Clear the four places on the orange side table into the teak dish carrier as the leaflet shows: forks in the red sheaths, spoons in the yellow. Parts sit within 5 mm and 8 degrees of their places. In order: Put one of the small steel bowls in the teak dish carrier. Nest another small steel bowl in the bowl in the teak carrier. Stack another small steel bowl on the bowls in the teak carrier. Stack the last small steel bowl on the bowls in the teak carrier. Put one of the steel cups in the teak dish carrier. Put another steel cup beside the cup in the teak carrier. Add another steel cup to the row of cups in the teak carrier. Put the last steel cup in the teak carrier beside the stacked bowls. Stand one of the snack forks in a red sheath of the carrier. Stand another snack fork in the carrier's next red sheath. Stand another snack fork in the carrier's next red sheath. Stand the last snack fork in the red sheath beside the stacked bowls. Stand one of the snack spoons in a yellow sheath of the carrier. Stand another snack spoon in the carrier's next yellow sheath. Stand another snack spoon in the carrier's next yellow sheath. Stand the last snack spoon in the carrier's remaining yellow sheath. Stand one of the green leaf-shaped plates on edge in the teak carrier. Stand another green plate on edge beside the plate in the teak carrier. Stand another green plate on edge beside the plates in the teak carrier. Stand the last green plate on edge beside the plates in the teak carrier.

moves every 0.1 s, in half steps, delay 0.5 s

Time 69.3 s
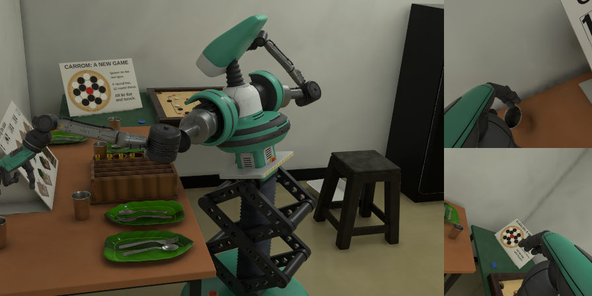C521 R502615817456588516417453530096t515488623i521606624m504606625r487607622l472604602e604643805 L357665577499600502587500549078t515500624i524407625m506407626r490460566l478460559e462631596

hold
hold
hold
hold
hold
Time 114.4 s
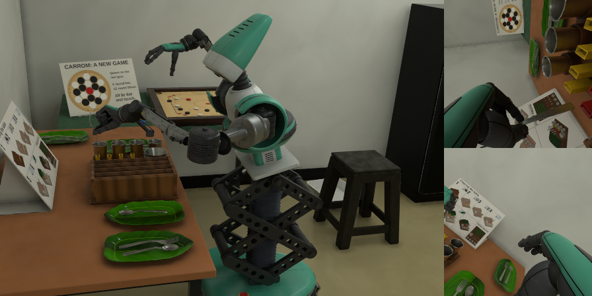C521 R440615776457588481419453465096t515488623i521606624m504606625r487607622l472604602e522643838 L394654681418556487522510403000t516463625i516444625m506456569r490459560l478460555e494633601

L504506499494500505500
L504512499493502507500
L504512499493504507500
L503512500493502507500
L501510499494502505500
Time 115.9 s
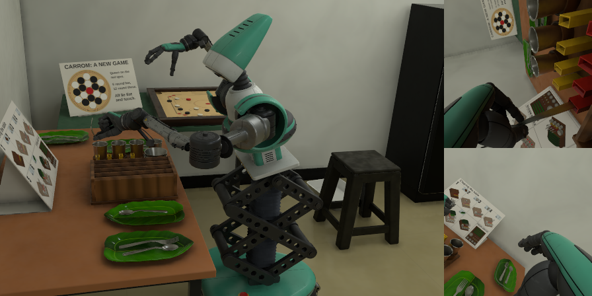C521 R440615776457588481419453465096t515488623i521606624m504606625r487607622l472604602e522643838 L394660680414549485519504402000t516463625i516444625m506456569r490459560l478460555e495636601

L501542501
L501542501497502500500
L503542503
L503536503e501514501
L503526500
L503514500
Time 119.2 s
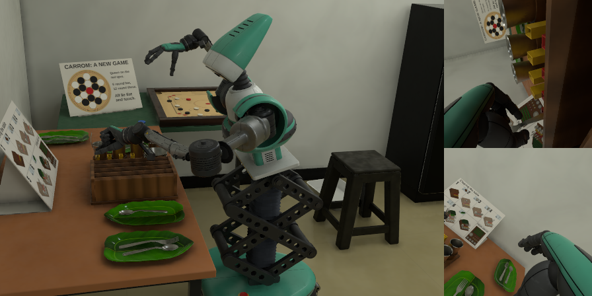C521 R440615776457588481419453465096t515488623i521606624m504606625r487607622l472604602e522643838 L396673680414549486518502402008t515470625i515437625m507457573r490459565l478460558e496643601

hold
hold
L503478494507496502500t500502500i500498500
L508460485517492506500
L518462464529484511500
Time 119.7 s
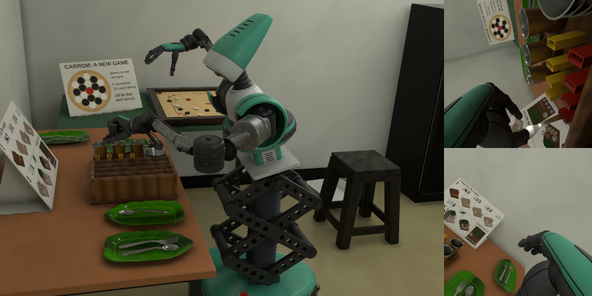C521 R440615776457588481419453465096t515488623i521606624m504606625r487607622l472604602e522643838 L402663682414549486517502402008t515470625i515437625m507457574r490460566l479461559e498639598

L523474443542476513500
L525488427549474512500
L523500422551472510500
L523508422549470509500e578554484
L523512424551470508500e574546491
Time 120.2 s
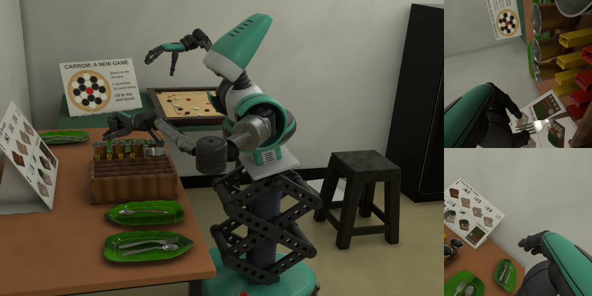C521 R440615776457588481419453465096t515488623i521606624m504606625r487607622l472604602e522643838 L403658679413547486522511403011t515471625i515435625m507456574r490460566l479461559e500639597

L523514424552468506500
L524516423551468505500
L523518424549468503500
L524518426551466502500
L525520427551466502500e544506500
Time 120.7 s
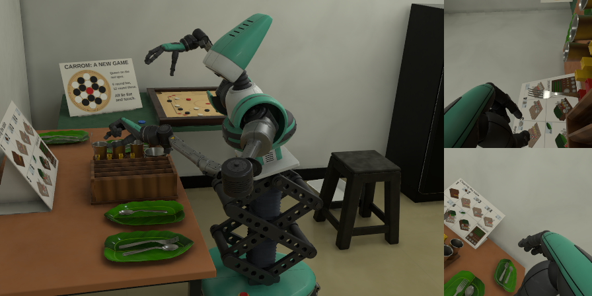C521 R440615776457588481419453465096t515488623i521606624m504606625r487607622l472604602e522643838 L410657660413546484542553426011t515472625i515435625m507456574r490460566l479461559e520653590

L527520426550466500500
L528520427550466500500
L528520427550464500500
L528520427548462499500
L531520428548462496500e519476494
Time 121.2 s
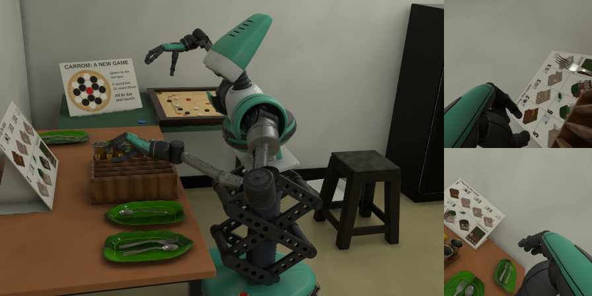C521 R440615776457588481419453465096t515488623i521606624m504606625r487607622l472604602e522643838 L416661640416552482555579474011t515472625i515435625m507456574r490460566l479461559e537661590

L534522428548462496500
L537524428545462496500
L539524428544460495500
L539524428544458495500e510452490
L542526428546458493500e505422487
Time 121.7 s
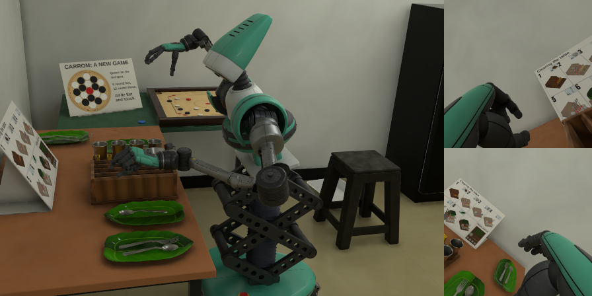C521 R440615776457588481419453465096t515488623i521606624m504606625r487607622l472604602e522643838 L425667618423561482553577535011t515472625i515435625m507456574r490460566l479461559e548657589

L544526429544458492500e491378487
L546528432541456492500e487366498
L552524427539454491500
L556532426539452489500
L558534427537452487500
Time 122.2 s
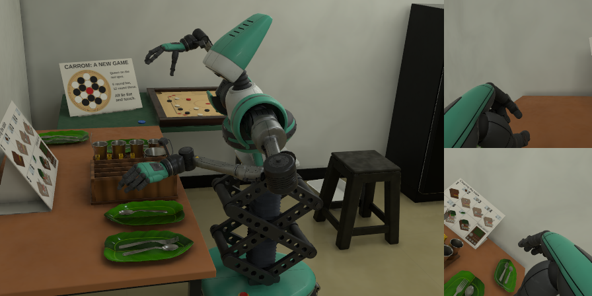C521 R440615776457588481419453465096t515488623i521606624m504606625r487607622l472604602e522643838 L435673601430570484537554575011t515472625i515435625m507456574r490460566l479461559e551647587

L560544433534454487500
L559550440532456487500
L544548456522468488500
L525540477512482492500
L510526490504492496500
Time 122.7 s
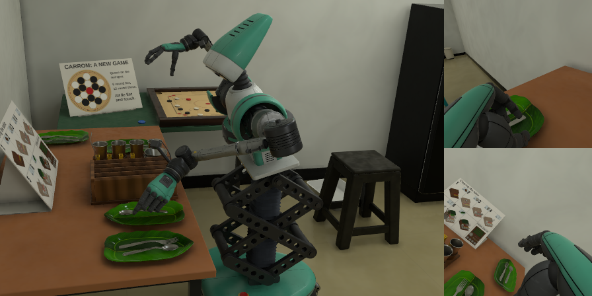C521 R440615776457588481419453465096t515488623i521606624m504606625r487607622l472604602e522643838 L448682582442580486502519598011t515472625i515435625m507456574r490460566l479461559e551619587

L503508497
hold
L500498500500500500500
hold
L501502501
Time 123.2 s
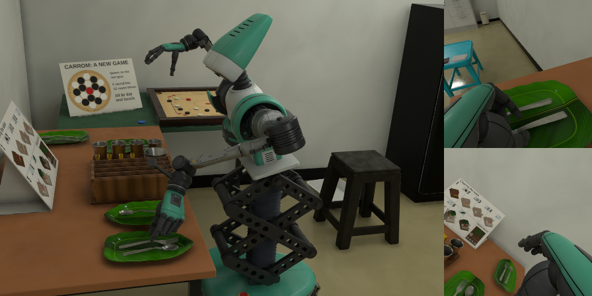C521 R440615776457588481419453465096t515488623i521606624m504606625r487607622l472604602e522643838 L460694571453587488475500597011t515472625i515435625m507456574r490460566l479461559e552617587

L504504504
L504504504
L504504504
L503508503
L501510501
L501510499
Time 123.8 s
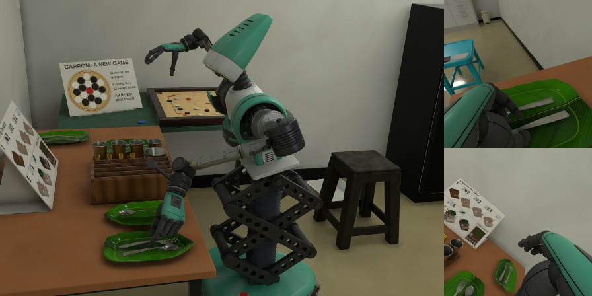C521 R440615776457588481419453465096t515488623i521606624m504606625r487607622l472604602e522643838 L460695571453588488474500597011t515472625i515435625m507456574r490460566l479461559e552618587

L501510499
L500512500
L500512500
L500510500
L500500500
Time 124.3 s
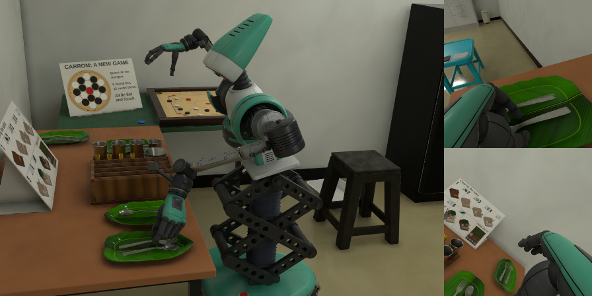C521 R440615776457588481419453465096t515488623i521606624m504606625r487607622l472604602e522643838 L461697572453588488474500597011t515472625i515435625m507456574r490460566l479461559e552619587

hold
hold
hold
hold
hold
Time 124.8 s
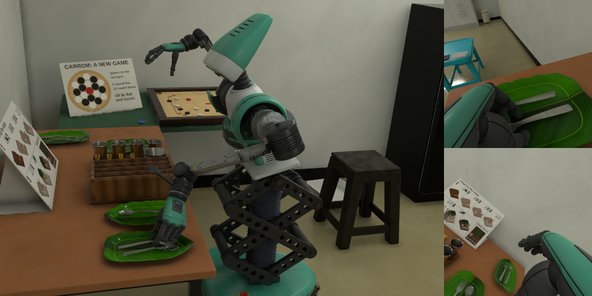C521 R440615776457588481419453465096t515488623i521606624m504606625r487607622l472604602e522643838 L461699572453587488474500597011t516472624i515435625m507456574r490460566l479461559e552621586

Lt500497500i500503500
Lt500494500i500505500
Li500505500
Lt499495500i500505500
Lt499495500i500505500
Lt499495500i500505500
Lt500495500i501506500
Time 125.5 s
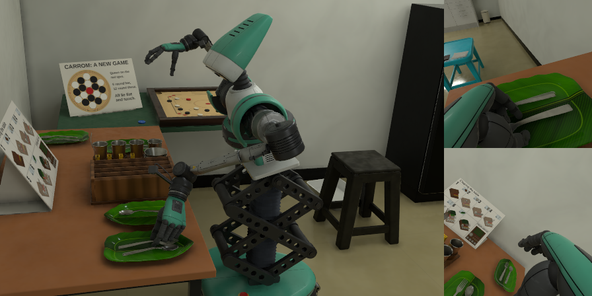C521 R440615776457588481419453465096t515488623i521606624m504606625r487607622l472604602e522643838 L461699572453587488474500597010t515471625i515436626m507456574r490460566l479461559e552621586

Lt499497500i500503500
Lt500495498i501505498m500500499r500499498l500500499
Lm500500497r500500497l500500498
Lt500492498i501508498l500500497
Lm500500497r500500497
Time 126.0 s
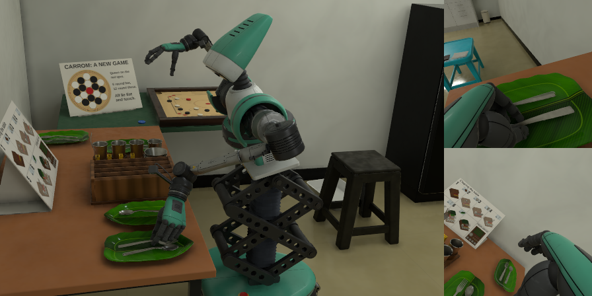C521 R440615776457588481419453465096t515488623i521606624m504606625r487607622l472604602e522643838 L461698572453587488474500597000t516464625i516443626m507456574r490460566l479461559e552621586

hold
Lm500500498l500499499
L500500500m500500498r499499498
L500498500
L500490500
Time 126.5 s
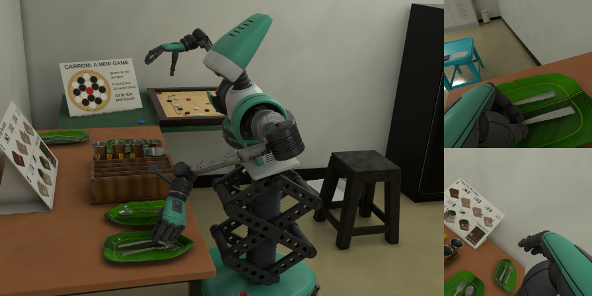C521 R440615776457588481419453465096t515488623i521606624m504606625r487607622l472604602e522643838 L461698572453587488474500597000t516463625i516444626m507456571r491460563l479461556e552621586

L500480500
L500484500
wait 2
L494478505
L485454514
L469434531501504499500
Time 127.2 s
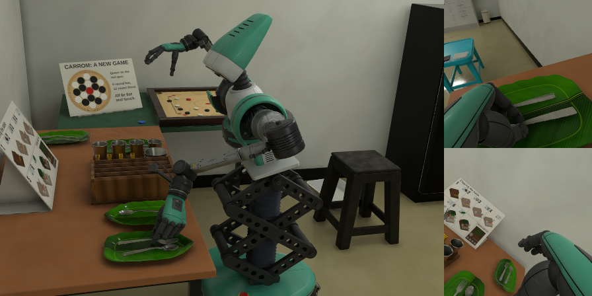C521 R440615776457588481419453465096t515488623i521606624m504606625r487607622l472604602e522643838 L461696572453588488474500597000t515463625i516444627m507456568r490459561l478460555e552619587

L456426549502510496500
L457432554502518490500e482640489
L463444551502526485500e465660500
L458444561501538480500
L452442575498548477500
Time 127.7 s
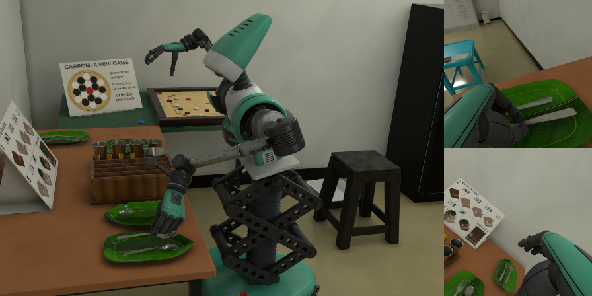C521 R440615776457588481419453465096t515488623i521606624m504606625r487607622l472604602e522643838 L459691573453587488474500597000t515463625i516444627m507456568r490459561l478460555e552618587

L452442583497554476500
L456448582494554476500
L460454578491554476500e420492511
L463458575490556477500e432464506
L466460575487556480500e442452505
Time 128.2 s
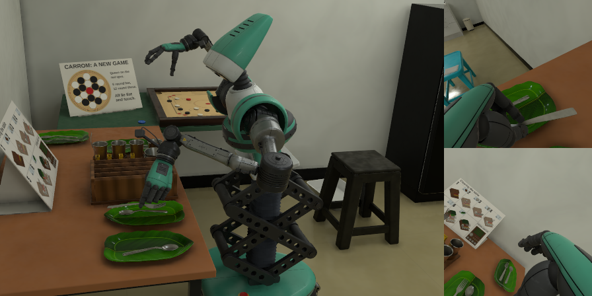C521 R440615775457588481419453465096t515488623i521606624m504606625r487607622l472604602e522643838 L449674588462593499495499600000t515463625i516444627m507456568r490459561l478460555e544648586

L469464575485554481500e445450508
L470466574484554482500e452448510
L471470571482554484500e451454515
L472470573479554487500t502492498e454460518
L473474571479554489500e452470522
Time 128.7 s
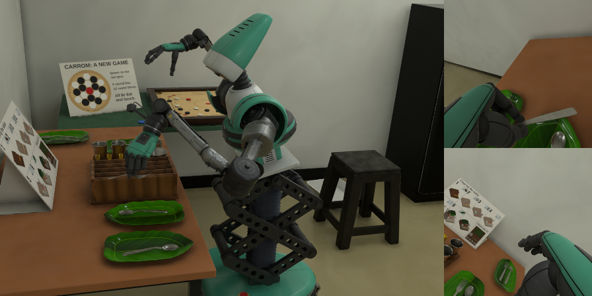C521 R440615776457588481419453465096t515488623i521606624m504606625r487607622l472604602e522643838 L438660610487599506545501589000t515463625i516444627m507456568r490459561l478460555e521652590

L475474570478556494500e457480524
L475476570476556495500e458486525
L478476570476554498500e464484526
L479480569476554501500
L479480566476554503500
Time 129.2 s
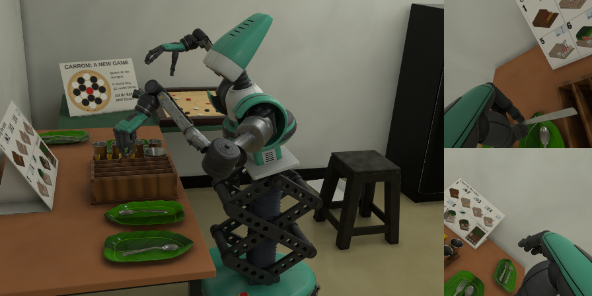C521 R440615776457588481419453465096t515488623i521606624m504606625r487607622l472604602e522643838 L430652629503599490583502555000t515463625i516444627m507456568r490459561l478460555e506639594

L479484563476554503500
L478486561477554508500
L479488560477554510500
L480490557478554512500
L480492554481554515500
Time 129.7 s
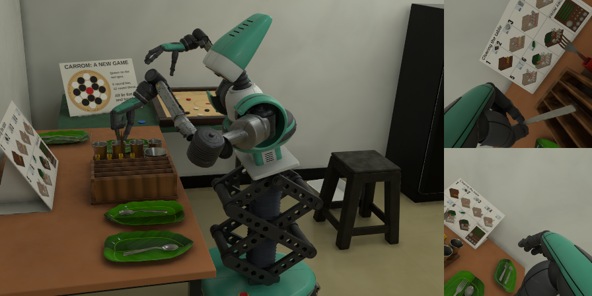C521 R440615776457588481419453465096t515488623i521606624m504606625r487607622l472604602e522643838 L423645647497594467600505505000t516463625i516444627m507456568r490459561l478460555e495634601

L480498552481556518500
L480504549482556519500
L479512545485554519500
L479518542487554521500
L479534536489554524500
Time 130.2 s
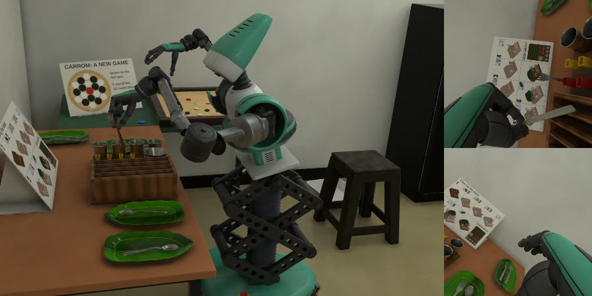C521 R440615776457588481419453465096t515488623i521606624m504606625r487607622l472604602e522643838 L416641663470584454589507454000t516463625i516444627m507456568r490459561l478460555e490632605

L481550529494550522500
L487556515497538517500
L493552504497524511500
L499532501498512504500
L501512501501504501500
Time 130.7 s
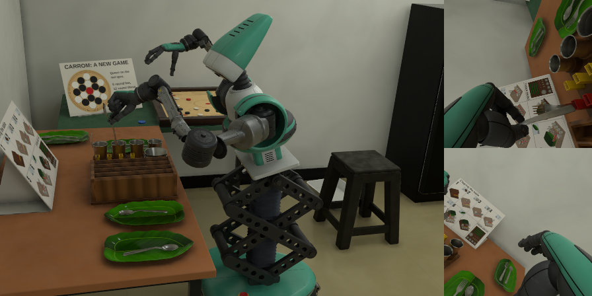C521 R440615776457588481419453465096t515488623i521606624m504606625r487607622l472604602e522643838 L409642677436569466553508415000t516463625i516444627m507456568r490459561l478460555e491637604

Lt499493498
hold
hold
L500504500497502500500
L499512501493504501500
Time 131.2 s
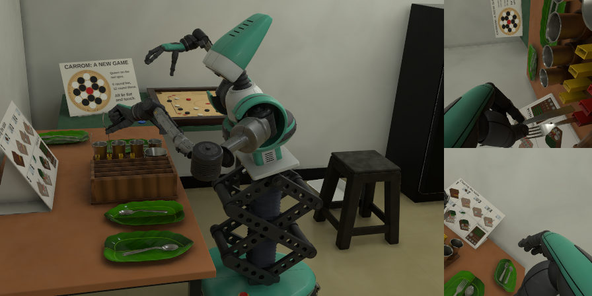C521 R440615776457588481419453465096t515488623i521606624m504606625r487607622l472604602e522643838 L405654682420558485524509403000t516463625i516444627m507456568r490459561l478460555e497645600

L499516501490504504500
L500518503491504503500
L501514501494504503500
L501508501
L501508501500500500500t501493498
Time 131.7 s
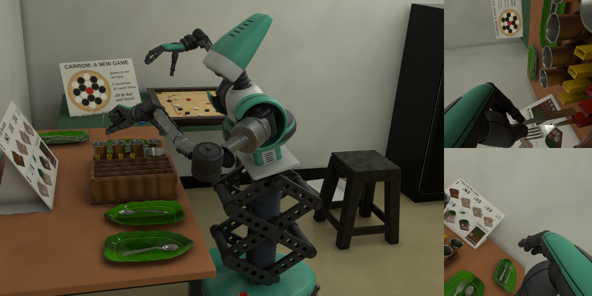C521 R440615776457588481419453465096t515488623i521606624m504606625r487607622l472604602e522643838 L405655683419557486523509403000t515463625i516444627m507456568r490459561l478460555e497646600

L500508500
hold
hold
L500498500
L500490500
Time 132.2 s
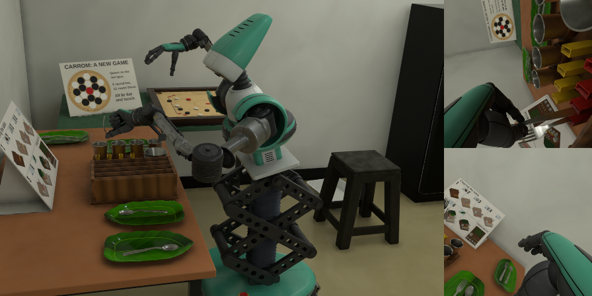C521 R440615776457588481419453465096t515488623i521606624m504606625r487607622l472604602e522643838 L405658683417554485520503402000t515463625i516444627m507456568r490459561l478460555e497647600

L500484500499500499500t503493498
L500480500
L500486500
hold
hold
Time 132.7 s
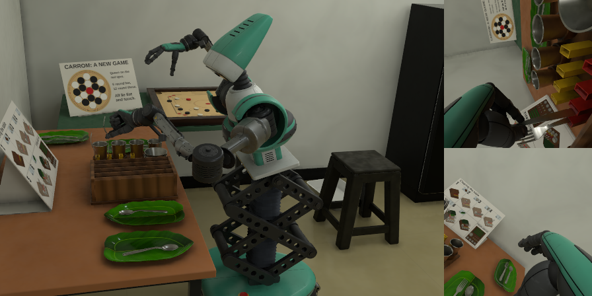C521 R440615776457588481419453465096t515488623i521606624m504606625r487607622l472604602e522643838 L405659683418555485520503402000t514463625i516444627m507456568r490459561l478460555e497647601

hold
L500502500500502500500
L503506500499504501500
L501508499496506501500
L501508499496506501500
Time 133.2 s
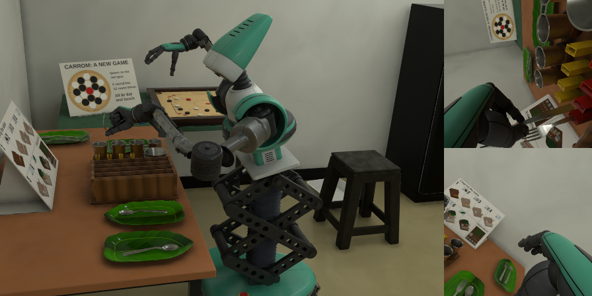C521 R440615776457588481419453465096t515488623i521606624m504606625r487607622l472604602e522643838 L405656683418555485520503402000t516463625i516444627m507456568r490459561l478460555e496645601

L500508500
L501508501t499493498
L500508500
L500510500
hold
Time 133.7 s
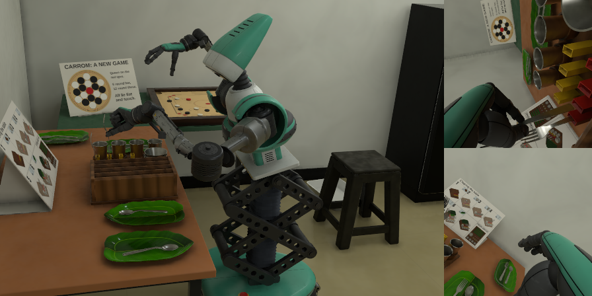C521 R440615776457588481419453465096t515488623i521606624m504606625r487607622l472604602e522643838 L405657683417554487517501401000t517463625i516444627m507456568r490459561l478460555e497645600

hold
hold
L503516500500500506500
L503534500498500510500
L503544500498500510500
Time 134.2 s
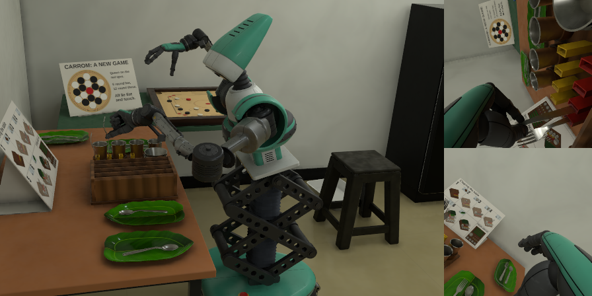C521 R440615776457588481419453465096t515488623i521606624m504606625r487607622l472604602e522643838 L405659683417554487516501401000t515463625i516444627m507456568r490459561l478460555e497646600

L503542500500500508500
L504540502
L504536502
L504526502
L503516500
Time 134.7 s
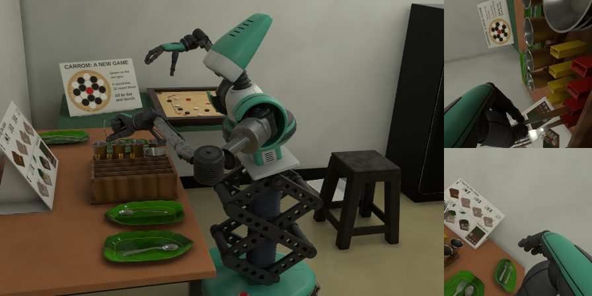C521 R440615776457588481419453465096t515488623i521606624m504606625r487607622l472604602e522643838 L405663683415551487516501401000t515463625i516444627m507456568r490459561l478460555e499649600

L503506500
L503502500t501493498
L499502499
L493502498
L490500498
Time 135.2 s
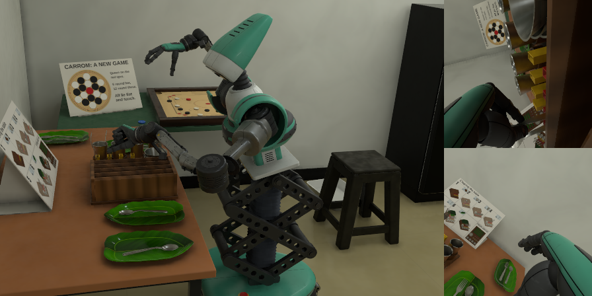C521 R440615776457588481419453465096t515488623i521606624m504606625r487607622l472604602e522643838 L406673683413548487516501401000t515463625i516444627m507456568r490459561l478460555e501655600

L490500498
hold
hold
hold
Lt501496499i501504499
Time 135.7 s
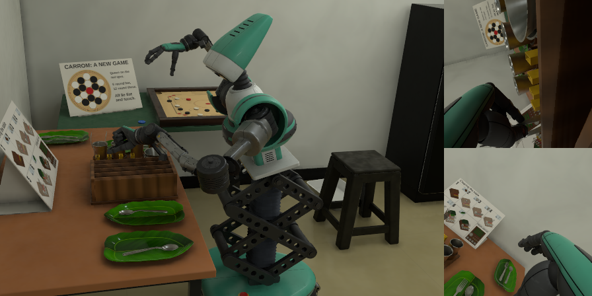C521 R440615776457588481419453465096t515488623i521606624m504606625r487607622l472604602e522643838 L405674683413548487516501401000t515463625i516444627m507456568r490459561l478460555e502656600

Lt499500500i500501500
Lt500501500i500499500
Lt500502500i500499500
Lt501502500i500498500
L500500500t500502500i499495500
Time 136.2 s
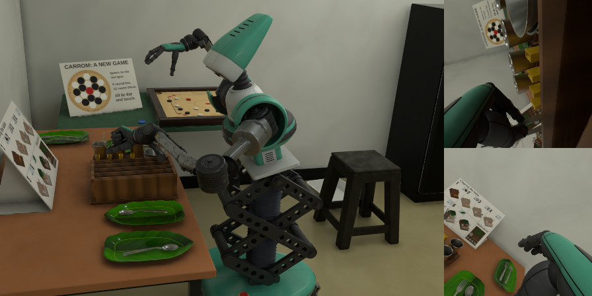C521 R440615776457588481419453465096t515488623i521606624m504606625r487607622l472604602e522643838 L404674683413548487516501401000t515463625i516444627m507456568r490459561l478460555e501656600

Lt500507499i498486500m500500502r500500502l500500501
Li498483498m500500504r500501503l500500502
Lt501503499i500493498m500500505
Li500501499m500500502r500500502l500500502
Lt500498500m500500502r500500502
